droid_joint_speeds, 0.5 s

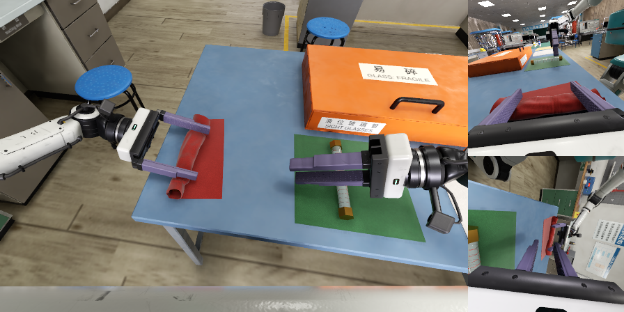R joints 16 80 -39 127 -49 33 -165, 363 -128 91, 22 88 -42, 6 42 91, 39. L joints 53 47 -74 76 -31 66 -103, 457 85 33, -14 -96 -26, -99 14 0, 128. Torso joints 301. Base. Head 0 55. Camera 142 0 459, 57 0 -82, 0 -100 0

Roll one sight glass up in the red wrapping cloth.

[0.00, 0.00, 0.00, 0.00, 0.00, 0.00, 0.00, 0.69, -0.01, -0.05, -0.01, 0.05, -0.03, -0.10, 0.04, 0.00, 0.000, 0.000, 0.000, 0.000, 0.00, 0.00]
